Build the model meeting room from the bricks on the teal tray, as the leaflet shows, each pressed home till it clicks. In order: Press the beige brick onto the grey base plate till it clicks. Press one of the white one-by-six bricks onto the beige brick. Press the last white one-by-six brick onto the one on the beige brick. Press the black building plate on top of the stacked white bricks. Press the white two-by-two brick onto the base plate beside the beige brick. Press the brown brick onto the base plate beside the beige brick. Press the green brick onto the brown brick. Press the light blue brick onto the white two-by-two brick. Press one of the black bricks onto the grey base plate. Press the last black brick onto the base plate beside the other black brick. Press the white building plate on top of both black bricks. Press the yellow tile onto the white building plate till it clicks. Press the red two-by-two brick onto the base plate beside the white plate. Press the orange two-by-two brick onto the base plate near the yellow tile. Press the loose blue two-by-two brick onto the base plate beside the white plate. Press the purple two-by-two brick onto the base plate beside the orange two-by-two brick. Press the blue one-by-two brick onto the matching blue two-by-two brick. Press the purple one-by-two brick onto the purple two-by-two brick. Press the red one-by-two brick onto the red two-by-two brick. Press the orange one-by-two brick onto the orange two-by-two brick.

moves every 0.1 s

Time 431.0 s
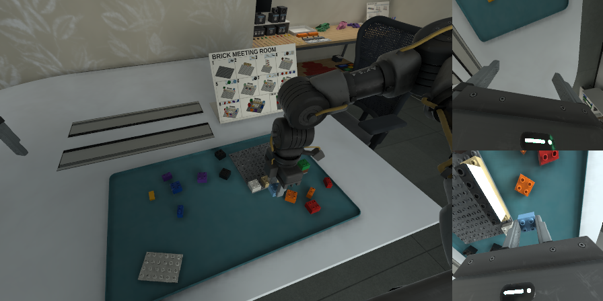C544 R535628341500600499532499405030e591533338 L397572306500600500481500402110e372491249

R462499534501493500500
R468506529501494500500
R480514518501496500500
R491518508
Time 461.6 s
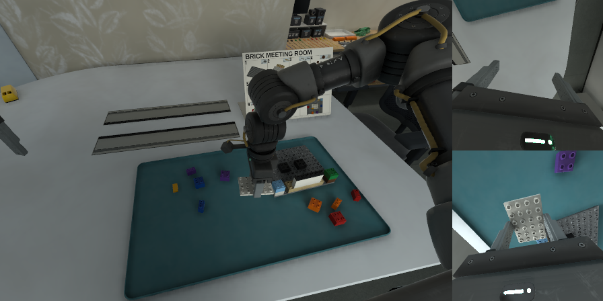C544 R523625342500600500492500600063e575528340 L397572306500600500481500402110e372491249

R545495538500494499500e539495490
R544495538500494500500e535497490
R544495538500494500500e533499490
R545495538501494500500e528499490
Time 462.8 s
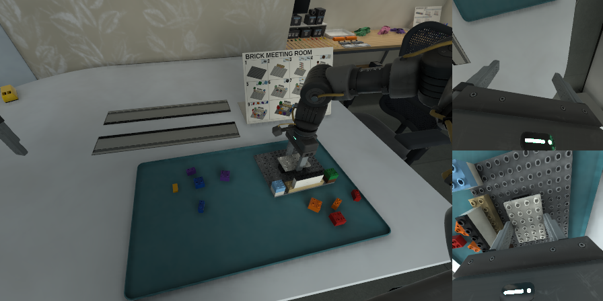C544 R559636373500600500474500597063e599538335 L397572306500600500481500402110e372491249

hold
hold
hold
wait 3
R499499499
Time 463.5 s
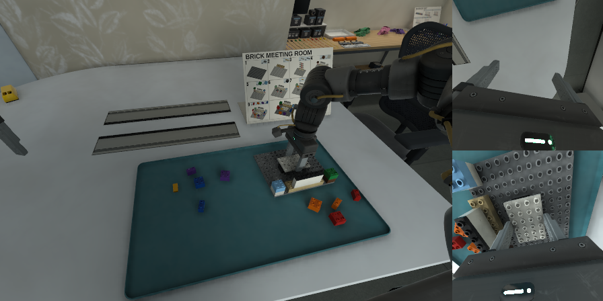C544 R559636373500600500474500597063e599538336 L397572306500600500481500402110e372491249

R499497499
R499498499
hold
R500502499
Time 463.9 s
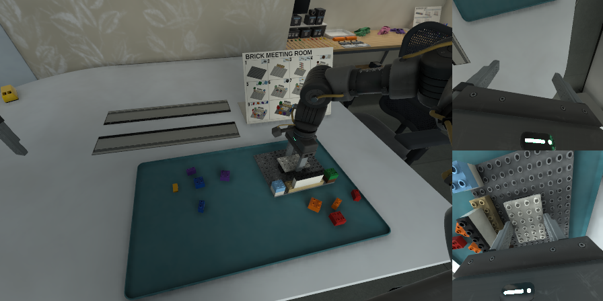C544 R559636373500600500474500597063e599538336 L397572306500600500481500402110e372491249

R500504500
R500508500
R500510500
R500514500
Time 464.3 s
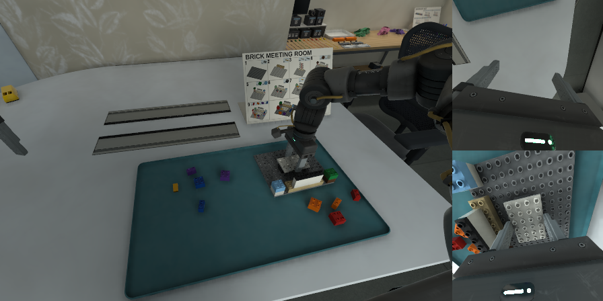C544 R559637373500600501474499596063e599539337 L397572306500600500481500402110e372491250

R500517500
R500515500
R500514500
R500508500
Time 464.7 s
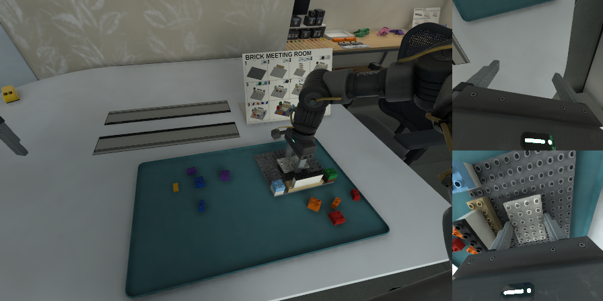C544 R559638374500600501474499597063e599540337 L397572306500600500481500402110e372491250

R500502500
R500500500
hold
hold
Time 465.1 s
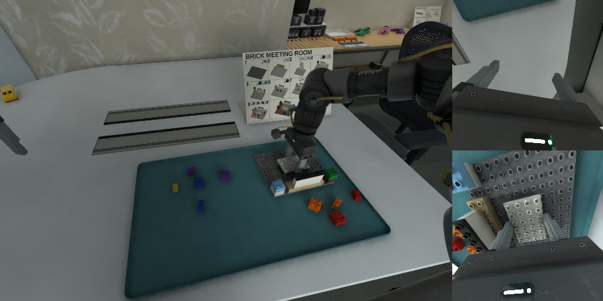C544 R559637373500600501474500597063e599539336 L397571306500600500481500402110e372491249

hold
hold
R500500500499500500511
hold
hold
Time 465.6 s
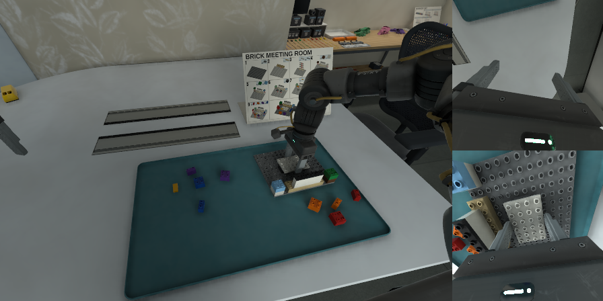C544 R559638373500600500474500597072e599539336 L397572306500600500481500402110e372491249

hold
hold
hold
R500495499
R500485499
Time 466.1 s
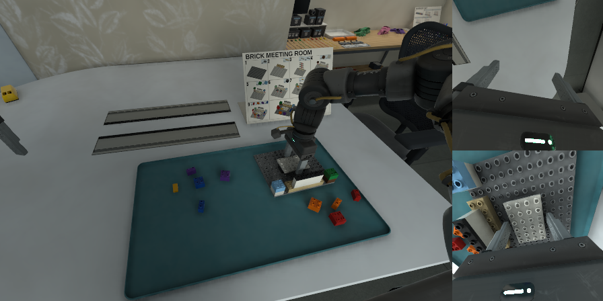C544 R559637373500600500474500597074e599539336 L397572306500600500481500402110e372491249

R493477498
R481476496
R466482493500500500476
R454491491
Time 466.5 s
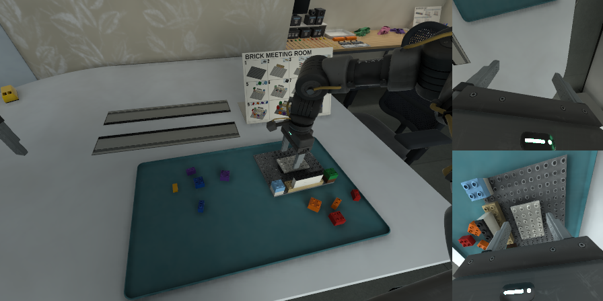C544 R552629371500600500474500597070e595534337 L397571306500600500481500402110e371491249

R447497490e464496511
R445501489e459497511
R444501488
R445502488
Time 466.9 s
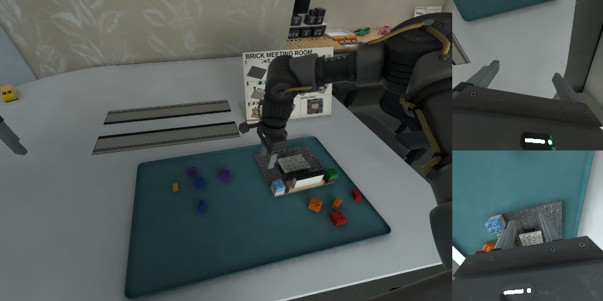C544 R531628367500600500474500597050e580533341 L397571306500600500481500402110e372490249

R445502488
R445502488
R445502488500501500500
R445502489
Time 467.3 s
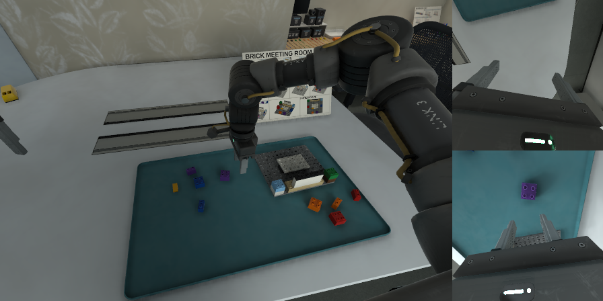C544 R508629362500600500475501597050e560535343 L397571306500600500481500402110e372490249

R446502489
R445502489
R445502488
R445502488
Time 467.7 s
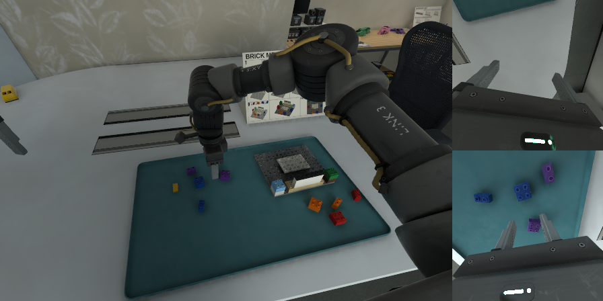C544 R486630358501600499475501597050e540537341 L397571306500600500481500402110e372490249

R446502489
R447502489
R453501490501501501500
R463501492
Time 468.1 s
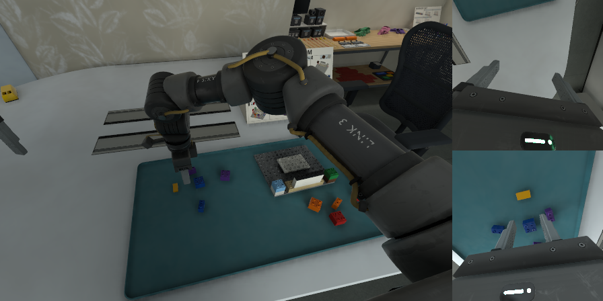C544 R465630353501600500475501597050e520540334 L397571306500600500481500402110e372490249

R476501495
R485500497
R493500499
hold
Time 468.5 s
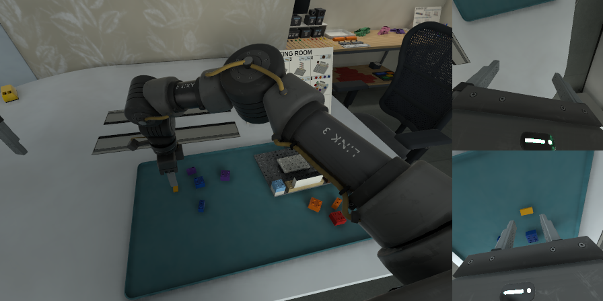C544 R458631352500600500476500597050e512542330 L397571306500600500481500402110e372490249

hold
hold
R499510499
R498520498
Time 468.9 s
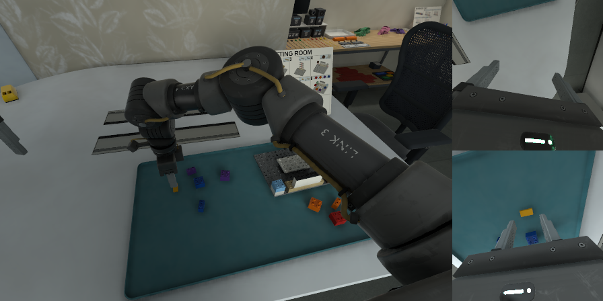C544 R457633352500600500476500597050e512542330 L397571306500600500481500402110e372490249

R498526498500501500500
R498524499500501500500
R499520499
R500513500
